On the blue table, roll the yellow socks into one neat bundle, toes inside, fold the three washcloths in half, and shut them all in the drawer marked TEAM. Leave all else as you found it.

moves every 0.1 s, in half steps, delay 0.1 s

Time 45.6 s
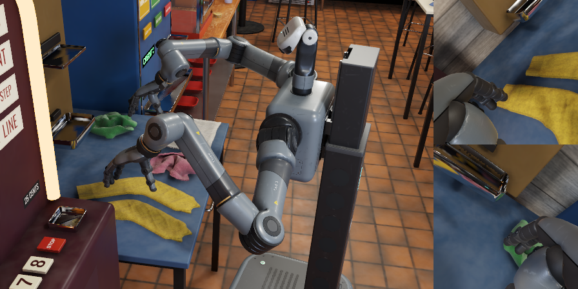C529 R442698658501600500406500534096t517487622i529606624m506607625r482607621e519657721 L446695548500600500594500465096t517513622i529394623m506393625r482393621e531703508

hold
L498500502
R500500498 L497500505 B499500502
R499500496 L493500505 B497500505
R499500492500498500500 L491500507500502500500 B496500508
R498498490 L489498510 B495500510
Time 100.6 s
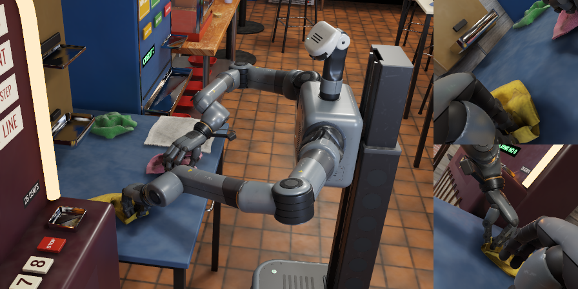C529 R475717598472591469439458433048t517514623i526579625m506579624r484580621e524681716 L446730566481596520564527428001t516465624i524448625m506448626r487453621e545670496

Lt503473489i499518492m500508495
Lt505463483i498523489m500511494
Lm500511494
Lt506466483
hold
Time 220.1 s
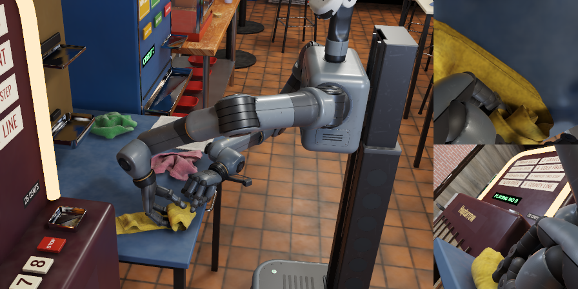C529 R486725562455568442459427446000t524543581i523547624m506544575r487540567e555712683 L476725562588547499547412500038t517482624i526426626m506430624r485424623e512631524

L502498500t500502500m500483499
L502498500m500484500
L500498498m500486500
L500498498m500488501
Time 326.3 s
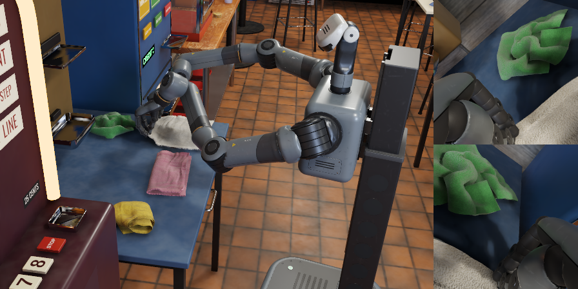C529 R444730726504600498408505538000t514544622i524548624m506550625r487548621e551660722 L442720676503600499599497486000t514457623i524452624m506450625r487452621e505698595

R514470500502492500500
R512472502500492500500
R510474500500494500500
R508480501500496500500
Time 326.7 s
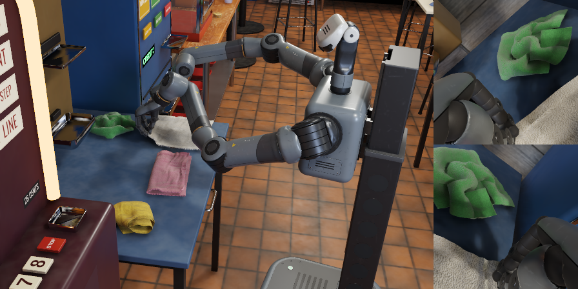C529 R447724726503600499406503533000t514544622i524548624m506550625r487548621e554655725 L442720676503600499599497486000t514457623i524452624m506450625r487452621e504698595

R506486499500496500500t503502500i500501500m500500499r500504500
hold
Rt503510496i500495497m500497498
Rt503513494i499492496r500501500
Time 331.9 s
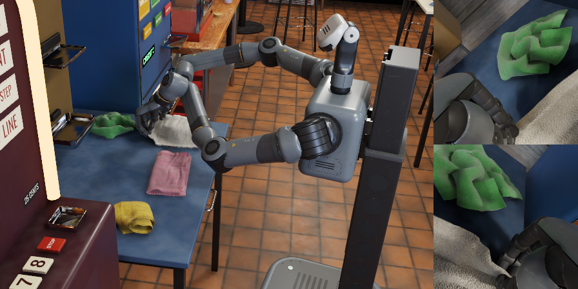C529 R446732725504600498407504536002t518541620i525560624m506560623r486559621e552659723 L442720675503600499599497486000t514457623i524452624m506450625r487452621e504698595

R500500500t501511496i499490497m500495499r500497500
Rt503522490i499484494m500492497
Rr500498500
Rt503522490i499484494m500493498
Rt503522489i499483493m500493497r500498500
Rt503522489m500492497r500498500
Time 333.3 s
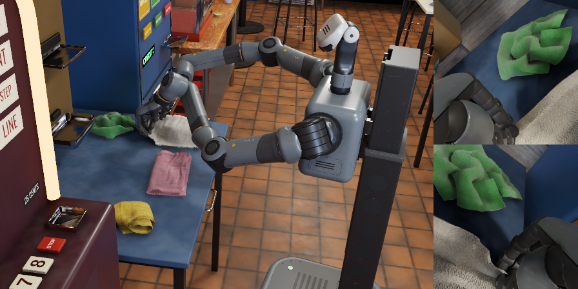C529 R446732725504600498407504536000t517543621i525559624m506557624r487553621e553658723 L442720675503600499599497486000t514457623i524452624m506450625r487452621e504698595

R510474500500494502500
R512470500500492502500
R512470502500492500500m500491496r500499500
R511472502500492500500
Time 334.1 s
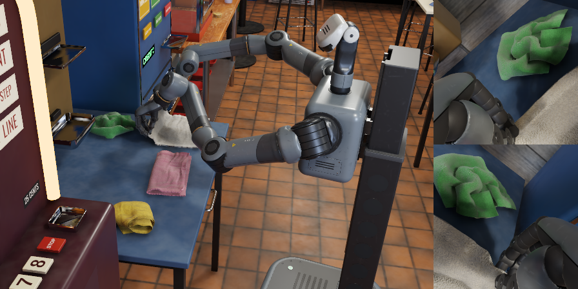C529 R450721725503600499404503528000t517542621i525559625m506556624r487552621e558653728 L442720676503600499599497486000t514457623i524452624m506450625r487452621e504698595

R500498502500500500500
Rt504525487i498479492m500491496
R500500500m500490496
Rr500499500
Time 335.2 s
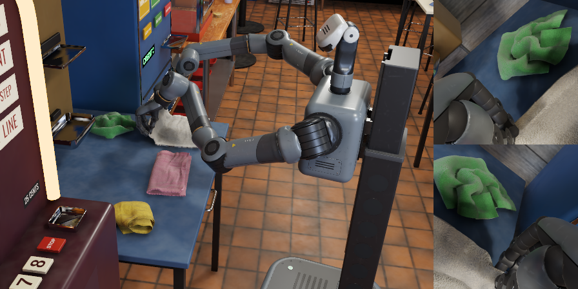C529 R451720725503600499404504526000t517542622i525558625m506555624r487550621e559652728 L443719675504600499599496486000t514457623i524452624m506450625r487452621e504699594

R519476491499494496500 L520472489500500498500
R522468488499492496500 L526466486499500496500
R528464485499492496500 L532460483499500496500
R534460484499492496500 L538456482499500494500e494494489
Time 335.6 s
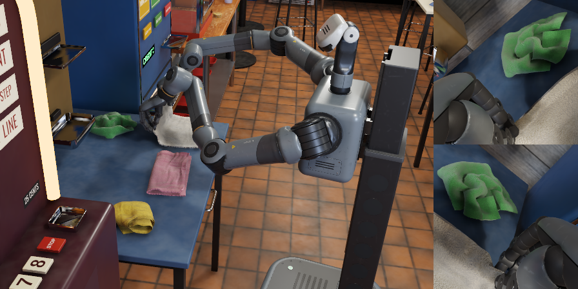C529 R456714723506600499403506521000t517542622i524558625m506555624r487550621e563649730 L448711672506600499599494486000t514457623i524452624m506450625r487452621e504699592

R536458486499490496500 L542454481499500494500
R539456488497490494500 L542452485499498494500
R541458489497490494500 L545454489499498494500
R541458491499494494500e534474509 L545454493499500494500
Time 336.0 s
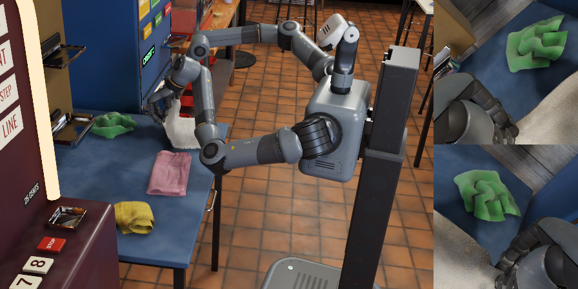C529 R464704720509600498401509514000t517542622i524558625m506555624r487550621e571644733 L457701668510600499599490487000t514457623i524452624m506450625r487452621e503698591

R545456493499498494500e533472507 L546452495499500494500e487474496
R547456492499500492500 L546454495499500494500e467440471
R548458494499500492500 L545456493499500492500e461418456
R548456494499500494500 L547456490499500492500e469418456
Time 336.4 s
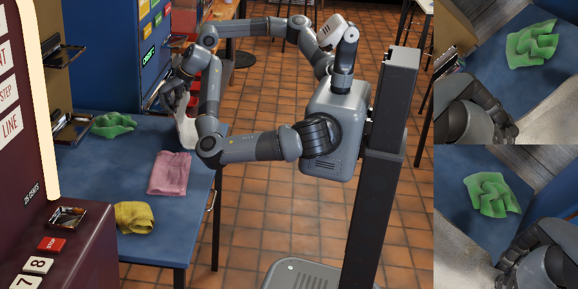C529 R475695719514599498402514514000t517542622i524558625m506555624r487550621e578639735 L468692667513599498598486486000t514457623i524452624m506450625r487452621e498687586

R551456492499500494500 L549456492499498492500e479422467
R551458492499498492500 L549456492501498492500e484424476
R552458494499498492500 L550456494501500492500e490430475
R550458494499500494500 L548456494e494438485
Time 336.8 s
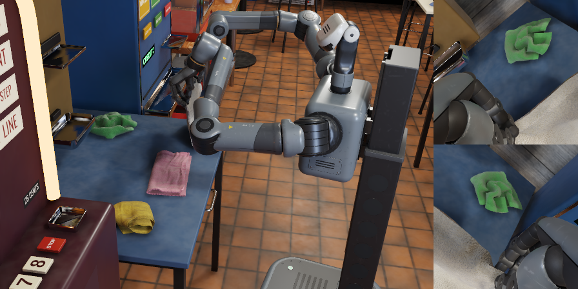C529 R485687717518598497402518513000t517542622i524558625m506555624r487550621e585636736 L478684665518598498598482487000t514457623i524452624m506450625r487452621e495675581

R550456494499500494500 L548454494499500496500e498440488
R548458494499500496500 L548456494499500496500e501444492
R543460493 L543460493e503450491
R538468494 L536466496502500498500e505456491
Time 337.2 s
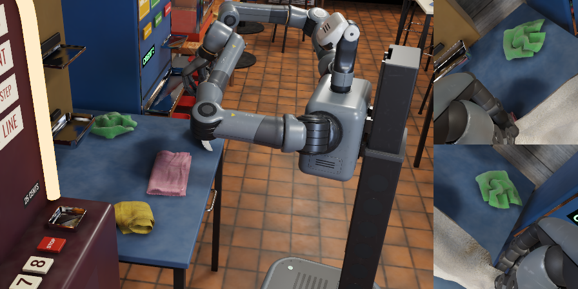C529 R495678716520598497403520513000t517542622i524558625m506555624r487550621e593633737 L488675664520598497597480487000t514457623i524452624m506449625r487452621e494662579

R530472495 L528470498e505462495
R522480497 L522478497e504474499
R516484499 L516484497e503478495
R508492499 L508492499e503482495
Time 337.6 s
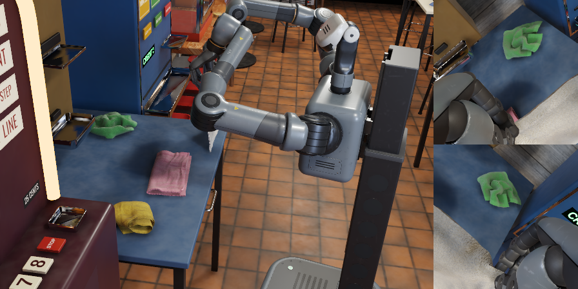C529 R502672715520598497403520513000t517542622i524558625m506555624r487550621e600633738 L495669663520598497597479487000t514457623i524452624m506449625r487452621e495652577

L502498500e502492498
hold
hold
hold
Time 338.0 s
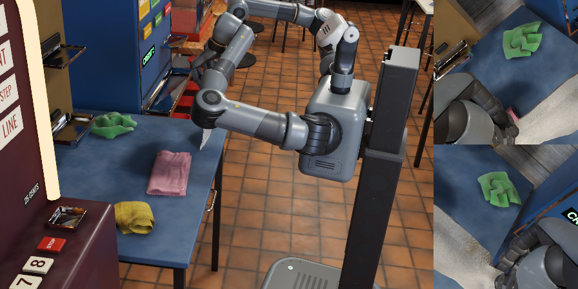C529 R502672715520598497403521513000t517542622i524558625m506555624r487550621e600634738 L495669663521598497597479487000t514457623i524452624m506449625r487452621e495651577

hold
hold
hold
hold
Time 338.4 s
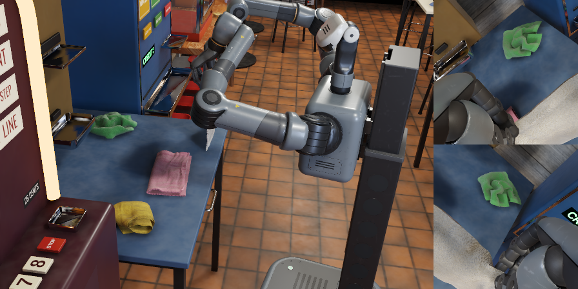C529 R502672715520598497403521513000t517542622i524558625m506555624r487550621e600634738 L495669663521598497597479487000t514457623i524452624m506449625r487452621e495651577

hold
hold
hold
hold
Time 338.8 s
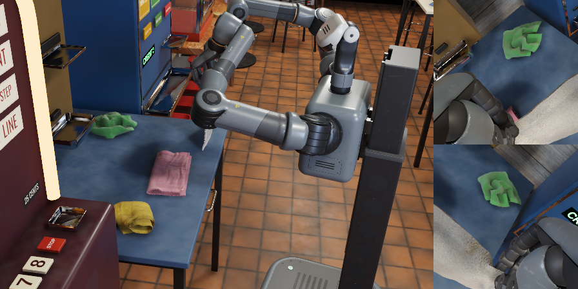C529 R502672715520598497403521513000t517542622i524558625m506555624r487550621e600634738 L495669663521598497597479487000t514457623i524452624m506449625r487452621e495651577

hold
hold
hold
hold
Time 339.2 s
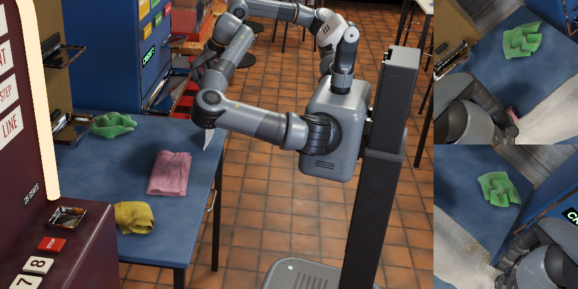C529 R502672715520598497403521513000t517542622i524558625m506555624r487550621e600634738 L495669663521598497597479487000t514457623i524452624m506449625r487452621e495651577

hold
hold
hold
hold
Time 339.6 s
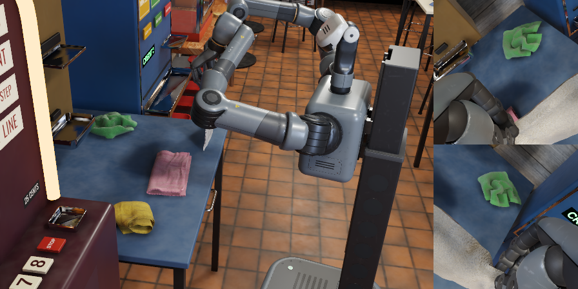C529 R502672715520598497403521513000t517542622i524558625m506555624r487550621e600634738 L495669663521598497597479487000t514457623i524452624m506449625r487452621e495651577

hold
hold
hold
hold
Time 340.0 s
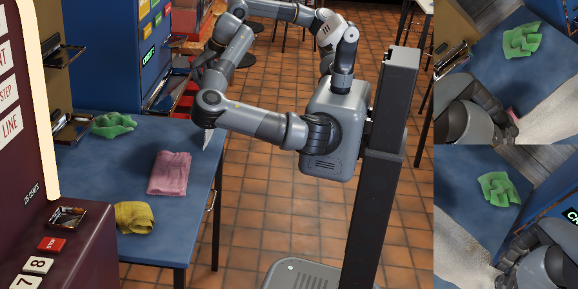C529 R502672715520598497403521513000t517542622i524558625m506555624r487550621e600634738 L495669663521598497597479487000t514457623i524452624m506449625r487452621e495651577

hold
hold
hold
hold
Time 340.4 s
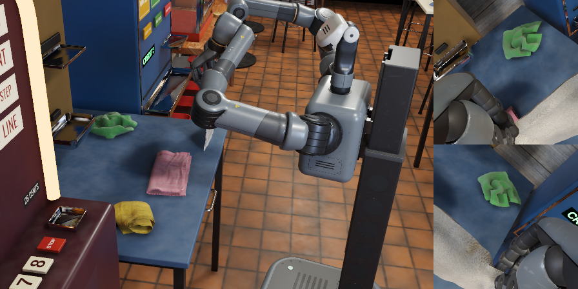C529 R502672715520598497403521513000t517542622i524558625m506555624r487550621e600634738 L495669663521598497597479487000t514457623i524452624m506449625r487452621e495651577

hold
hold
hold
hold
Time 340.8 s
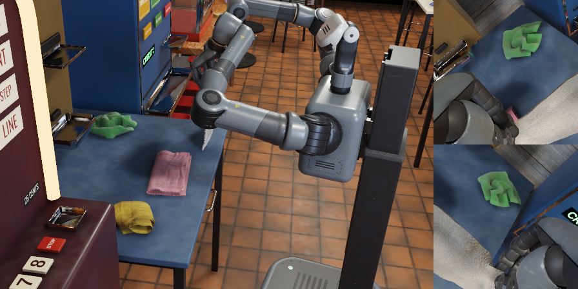C529 R502672715520598497403521513000t517542622i524558625m506555624r487550621e600634738 L495669663521598497597479487000t514457623i524452624m506449625r487452621e495651577

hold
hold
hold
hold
R494498501 L494500501
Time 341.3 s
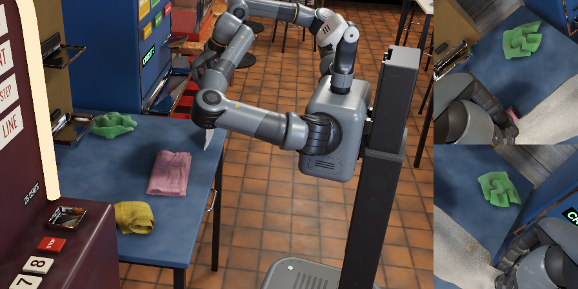C529 R502672715520598497403521513000t517542622i524558625m506555624r487550621e600634738 L495669663521598497597479487000t514457623i524452624m506449625r487452621e495651577

R488498502500500502500 L488498500500500502500e503486491
R480496501 L478498501501500504500e504476489
R472496502501500504500 L472498502e506472487
R464496504501500504500 L466500503501500504500e508470487
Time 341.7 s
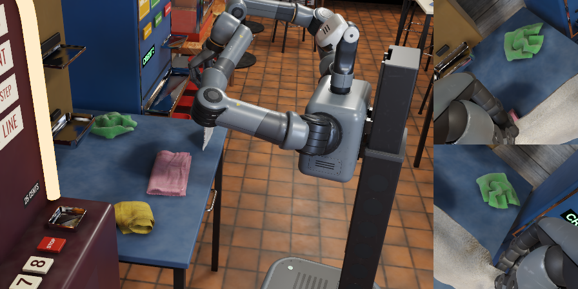C529 R499671715519598497403520513000t517542622i524558625m506555624r487550621e597633737 L491668663519598497597481486000t514457623i524452624m506449625r487452621e496647575

R460498506501500506500 L460500502501500506500e508470487
R457498507501500506500 L454498503501500506500e508472489
R454498505501500506500 L452498506501500508500e505486495
R452504506501500508500 L452504506501500508500
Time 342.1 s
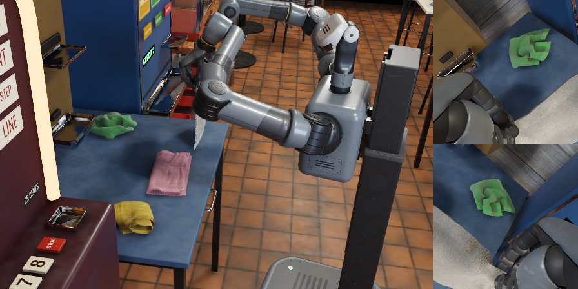C529 R491671717516599498402516513000t517542622i524558625m506555624r487550621e592632736 L484668664516599497598484486000t514457623i524452624m506449625r487452621e498642573

R450510506502500510500 L450510506501498508500
R464518506501500508500 L462520504501498508500
R482526503501500508500 L482528501501500508500
R508532499 L508532499
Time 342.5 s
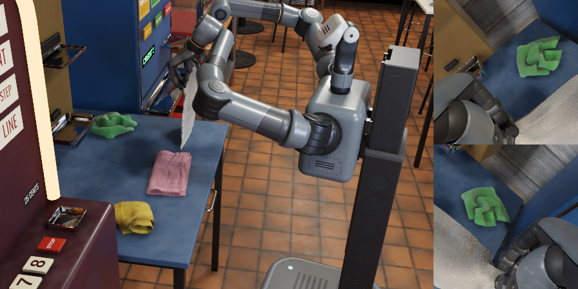C529 R480674718510599499401510513000t517542622i524558625m506555624r487550621e586634735 L473672666510599498599490487000t514457623i524452624m506449625r487452621e497645573

R530536495 L530534497
R538536496 L538538496
R538536496 L538538494
R536536494 L536538494
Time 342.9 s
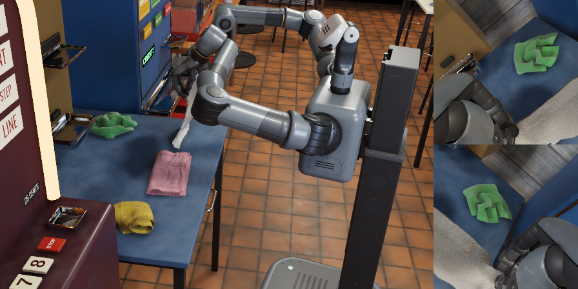C529 R485681717508600499401508513000t517542622i524558625m506555624r487550621e591636737 L478678665508600499599491487000t514457623i524452624m506449625r487452621e496647572

R534536495 L536536496e498504490
R536536494 L536536496e499504492
R536536494 L536534496
R536536496 L536536494
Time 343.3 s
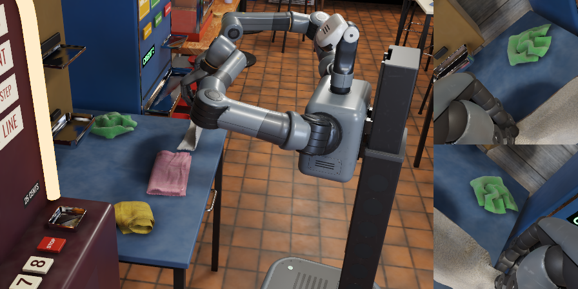C529 R494689716508600499401508513000t517542622i524558625m506555624r487550621e599638740 L487687664508600499599491487000t514457623i524452624m506449625r487452621e496650570

R536534496 L536534496
R536534494 L536534496
R536534494 L538534496
R536532496 L538534496
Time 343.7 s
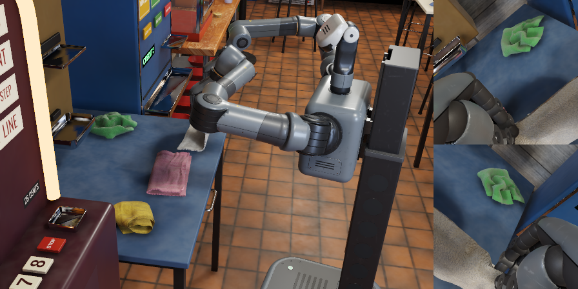C529 R500696715508600499401508513000t517542622i524558625m506555624r487550621e605640740 L493694663508600499599492487000t514457623i524452624m506449625r487452621e495652570

R538530496 L536532496
R536530494 L534530495
R532528495 L534528495
R528524496 L528524496
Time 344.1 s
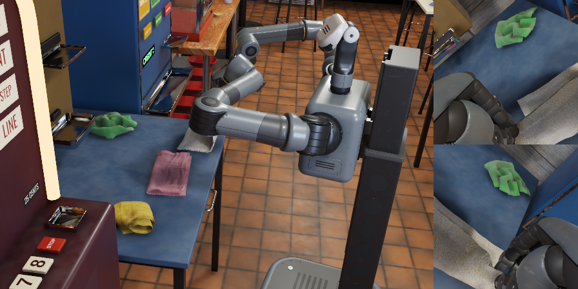C529 R508703714508600499401508513000t517542622i524558625m506555624r487550621e612642741 L501701662509600499599491487000t514457623i524452624m506449625r487452621e494655571

R524520498 L524520496
R518514499 L518514497
R512510498 L512510498
L506506499
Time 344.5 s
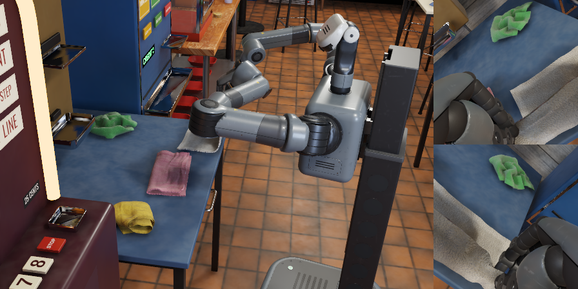C529 R514708713508600498401508513000t517542622i524558625m506555624r487550621e617644741 L507705661508600499599491487000t514457623i524452624m506449625r487452621e494657572

R502500500 L502502500
hold
hold
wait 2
R492500501 L490500502
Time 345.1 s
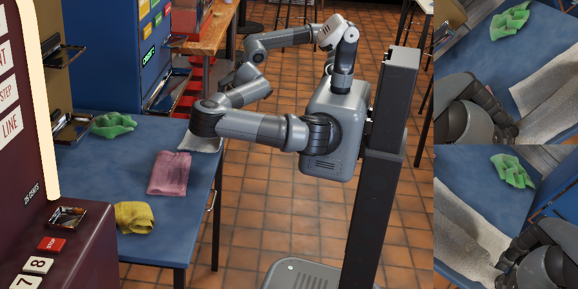C529 R514708713509600498401509513000t517542622i524558625m506555624r487550621e617644741 L507706661509600499599491487000t514457623i524452624m506449625r487452621e494657572

R482500503500500498500 L480500503500500498500
R473502506499500496500e466488501 L470500505499500496500
R467502507499500494500 L460500506499500494500
R463502508499500494500 L455502507499500494500
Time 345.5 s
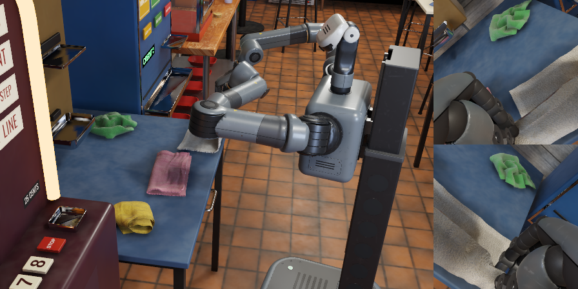C529 R511708714510599498401510513000t517542622i524558625m506555624r487550621e613643741 L504706662510599499599490487000t514457623i524452624m506449625r487452621e494657571

R461504508499500492500 L453502508499500494500
R459504509499500492500 L455502507499500492500e501496494
R459506511501500494500 L455504507501500492500e499502496
R461512510501500494500 L457510507501500494500e498510502
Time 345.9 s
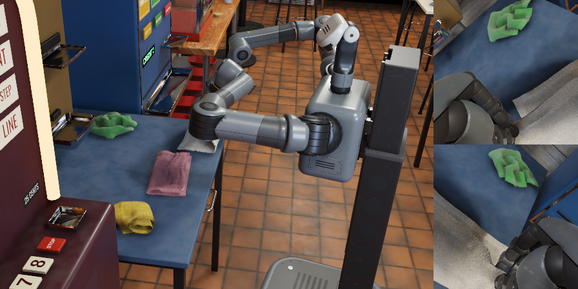C529 R502709716517599497402517513000t517542622i524558625m506555624r487550621e599641741 L493707664516599497598483487000t514457623i524452624m506449625r487452621e494658570

R463518510499500492500 L459518507499500492500e499510504
R465528510499500492500 L459528509499500492500e499514506
R465530512499500492500 L459532509499500492500e499516506
R467530509499500492500i498479491 L462534506499500492500
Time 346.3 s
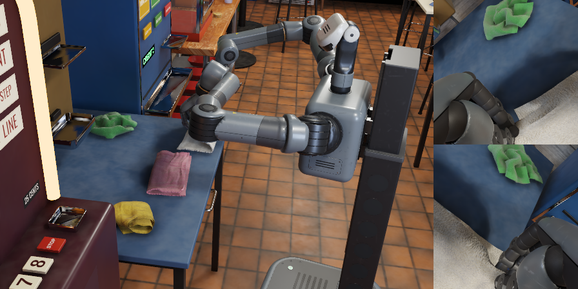C529 R494714718523597497403523513000t517542622i524558625m506555624r487550621e589643740 L484711666523597497596477487000t514457623i524452624m506449625r487452621e494661572

R471530507499500492500 L466534505499500492500
R474528504499500494500 L470534505501500494500
R479528505499500494500t504528486 L474530502501500494500
R484524503499500496500 L482524501499500496500
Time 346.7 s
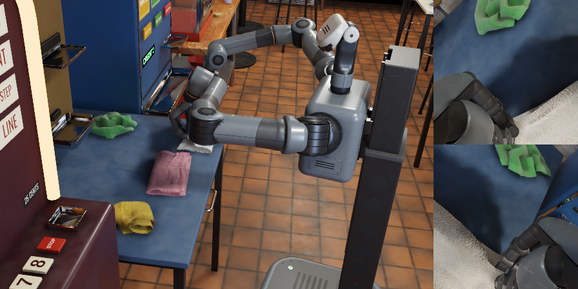C529 R488720720528596496405529513000t517542622i524558625m506555624r487550621e580646738 L477719667529596496595471487000t514457623i524452624m506449625r487452621e493665573

R490518502502500498500 L488518502500500498500
R496508501m500490495r500499500 L494510501
R498500502500500500500
R500498500 L500498498
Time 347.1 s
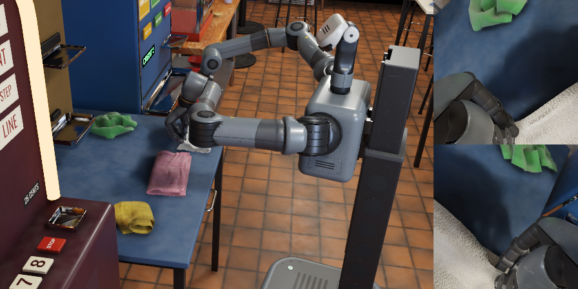C529 R486724720530595496406530513000t517542622i524558625m506555624r487550621e578647738 L475722668530595496594469487000t514456623i524452624m506449625r487452621e493666574

hold
hold
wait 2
L502498500
hold
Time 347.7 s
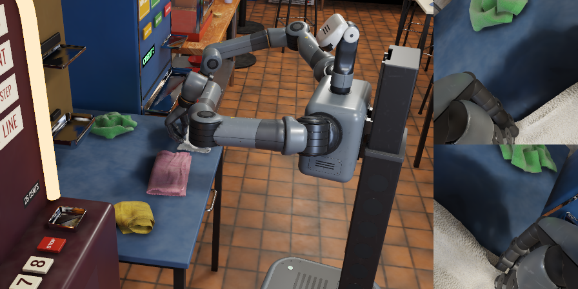C529 R486723720530595496406530513000t517542622i524558625m506555624r487549621e578647738 L475722668530595496594470487000t514456623i524452624m506449625r487452621e493666574

hold
hold
R500504500500500498500 L498502498500500498500
R498506500 L496506499
R496510501500500498500 L494510501500500498500
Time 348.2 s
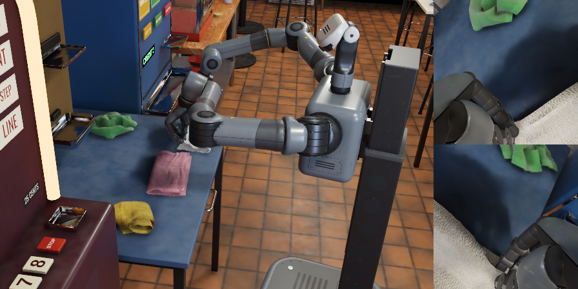C529 R486724720531595496406531513000t517542622i524558625m506555624r487549621e577647737 L475722668531595496594469487000t514456623i524452624m506449625r487452621e493666574

R494512501500500498500 L494514501500500498500
R494514501499500496500 L494514499499500496500
R494512501 L494514499
R494510501500500498500 L494512501500500498500
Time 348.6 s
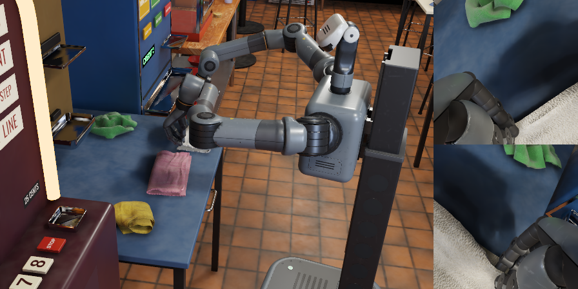C529 R485726720533594495407533513000t517542622i524558625m506555624r487549621e575648737 L473725668533594495593467487000t514456623i524452624m506449625r487452621e494668574

R496506501500500498500 L496508501
hold
R500500500
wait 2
Lt507470484i499516492
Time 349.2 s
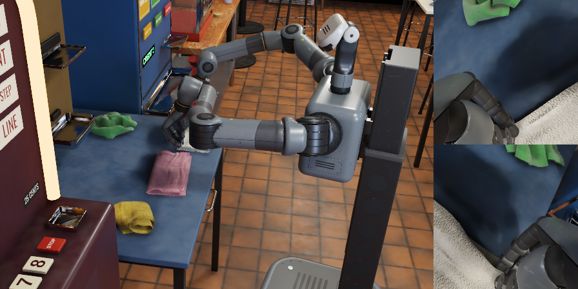C529 R484728720534594495407534512000t517542622i524558625m506555624r487549621e574649736 L473726668533594495593466487000t514456623i524452624m506449625r487452621e494669575

Rt502516493i499488495m500498498r499507501 Lt505483491i500505497m500502497r499493501
Rt500492500i501506499m500512500r498517501 Lt503507499i501484502m500487500r498480502
Rt499475502i502518499m500520500r498528501 Lt502523501i502474501m500478500r497469502
Rt500471502i502519500m500518500r498519500 Lt501530502i502475501m500475500r498477500
Ri502516500m500514500r499510499 Lt501527501i502477498m500480498r499489498
